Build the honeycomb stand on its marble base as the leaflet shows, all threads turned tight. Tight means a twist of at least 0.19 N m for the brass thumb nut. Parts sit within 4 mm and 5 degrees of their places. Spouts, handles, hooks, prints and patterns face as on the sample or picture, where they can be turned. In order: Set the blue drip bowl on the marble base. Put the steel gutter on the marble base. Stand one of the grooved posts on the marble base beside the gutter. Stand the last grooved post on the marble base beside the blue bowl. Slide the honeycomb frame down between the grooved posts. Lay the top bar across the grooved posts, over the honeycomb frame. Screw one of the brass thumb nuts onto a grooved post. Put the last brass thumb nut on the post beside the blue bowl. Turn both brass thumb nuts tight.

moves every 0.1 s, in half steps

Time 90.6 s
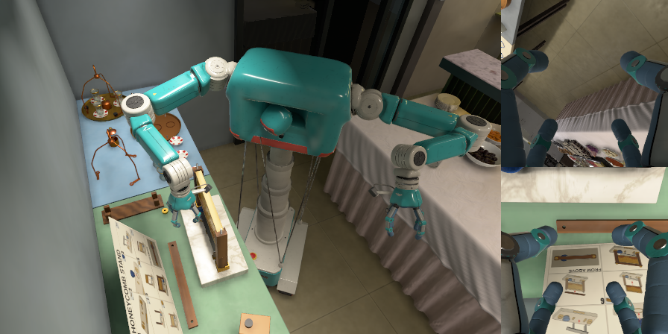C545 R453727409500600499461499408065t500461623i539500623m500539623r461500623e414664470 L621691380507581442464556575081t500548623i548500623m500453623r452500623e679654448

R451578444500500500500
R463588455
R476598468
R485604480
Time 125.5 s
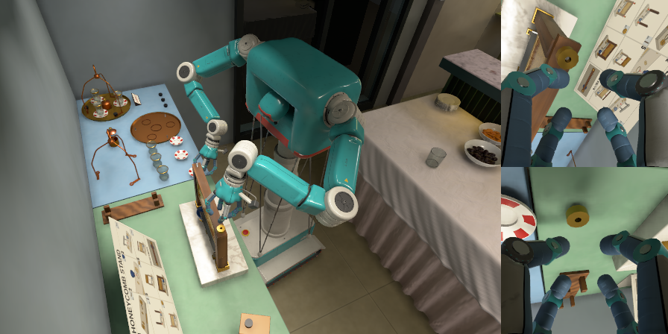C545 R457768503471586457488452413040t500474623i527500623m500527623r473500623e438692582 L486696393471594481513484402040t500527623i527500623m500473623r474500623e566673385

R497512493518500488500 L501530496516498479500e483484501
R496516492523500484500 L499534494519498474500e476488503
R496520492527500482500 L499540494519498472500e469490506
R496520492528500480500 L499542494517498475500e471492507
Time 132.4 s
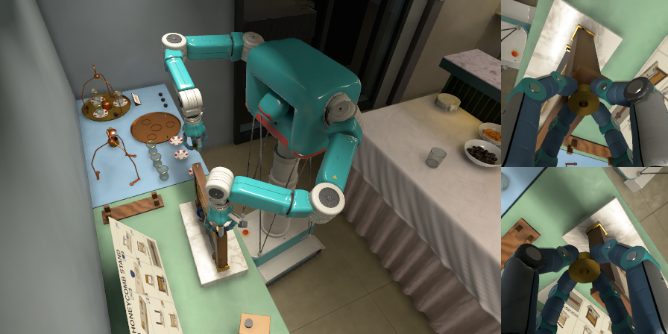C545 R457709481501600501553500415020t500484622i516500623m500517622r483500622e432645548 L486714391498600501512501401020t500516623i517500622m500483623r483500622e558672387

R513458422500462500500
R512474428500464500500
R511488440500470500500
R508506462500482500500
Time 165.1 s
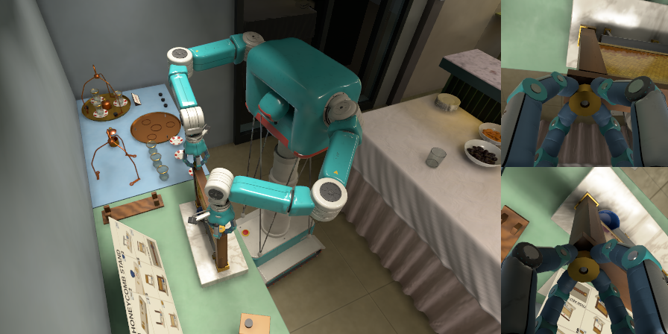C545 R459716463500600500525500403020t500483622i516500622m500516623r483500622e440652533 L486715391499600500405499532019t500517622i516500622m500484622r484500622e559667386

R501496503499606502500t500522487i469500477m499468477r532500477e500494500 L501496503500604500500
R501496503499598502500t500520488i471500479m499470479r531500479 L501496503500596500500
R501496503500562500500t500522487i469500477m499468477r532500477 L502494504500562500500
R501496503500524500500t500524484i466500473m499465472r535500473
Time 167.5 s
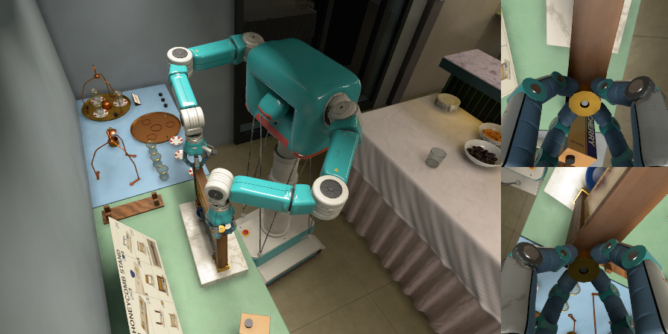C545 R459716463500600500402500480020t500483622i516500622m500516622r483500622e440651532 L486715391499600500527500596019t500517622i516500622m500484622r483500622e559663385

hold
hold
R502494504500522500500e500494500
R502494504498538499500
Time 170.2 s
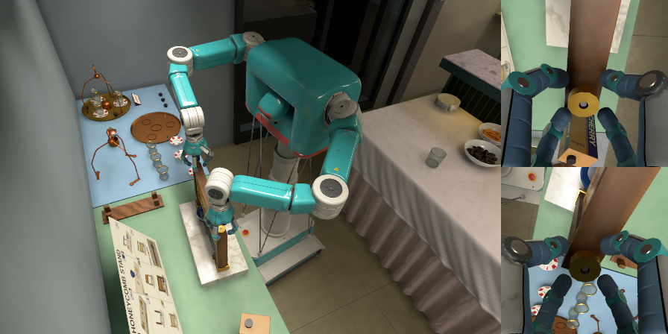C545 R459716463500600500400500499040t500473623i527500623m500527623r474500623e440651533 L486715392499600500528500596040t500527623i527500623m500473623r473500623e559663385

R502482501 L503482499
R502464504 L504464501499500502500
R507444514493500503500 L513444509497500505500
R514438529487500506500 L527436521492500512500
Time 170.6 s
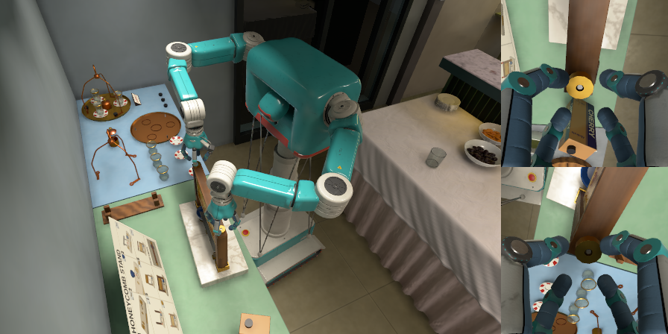C545 R460708465499600497400499499040t500473623i527500623m500527623r474500623e439647534 L488707392496600499528502596040t500527623i527500623m500473623r473500623e560660384

R524448554479500510500e471458565 L549446535487500520500e565482481
R534466575469500513500 L567466547481500528500
R539474586466500516500 L577476554479500532500
R538476583467500514500 L575474553480500530500
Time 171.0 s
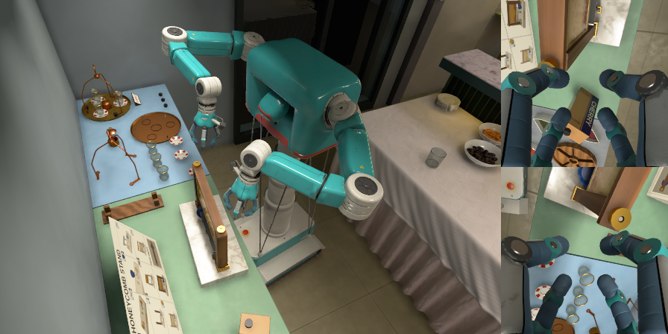C545 R466700480489596474401488501040t500473623i527500623m500527623r474500623e432640551 L501699402476596484525522594040t500527623i527500623m500473623r473500623e577656381

R534480575471500512500 L569478548482500527500
R530482566473500511500 L560482543484500523500
R525486548480500508500 L544486532488500518500
R518490531487500506500 L530492520492500512500
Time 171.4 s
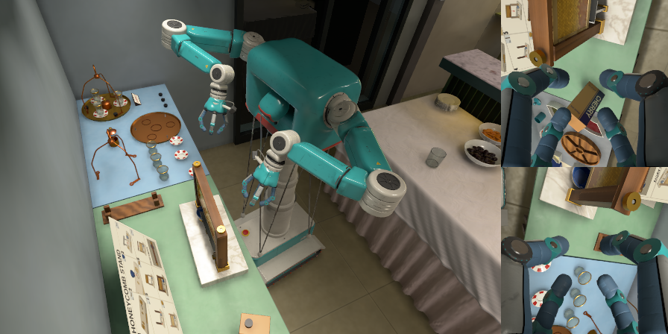C545 R472697492482589458402482504040t500473623i527500623m500527623r474500623e430638564 L512696409462588473520536591040t500527623i527500623m500473623r473500623e590652380

R507494514 L515496510
hold
hold
R502498501
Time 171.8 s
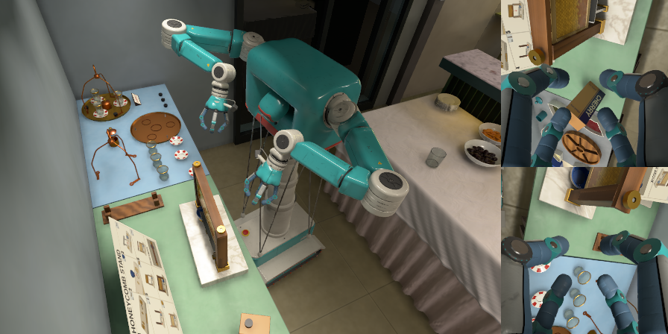C545 R472697493481588457402481504040t500473623i527500623m500527623r474500623e430638565 L513696410461588473520537591040t500527623i527500623m500473623r473500623e592652381

hold
hold
hold
hold
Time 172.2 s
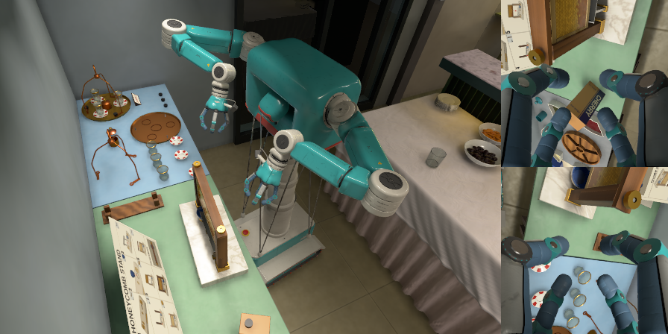C545 R472697493481588457402481504040t500473623i527500623m500527623r474500623e430638565 L513696410461588473520537591040t500527623i527500623m500473623r473500623e591652381

hold
hold
hold
hold
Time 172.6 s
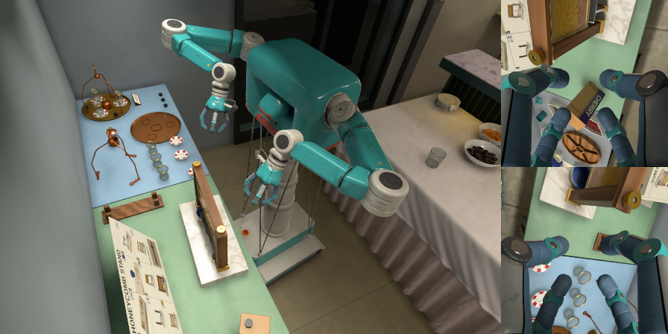C545 R472697493481588457402481504040t500473623i527500623m500527623r474500623e430638565 L513696410461588473520537591040t500527623i527500623m500473623r473500623e591652381

done
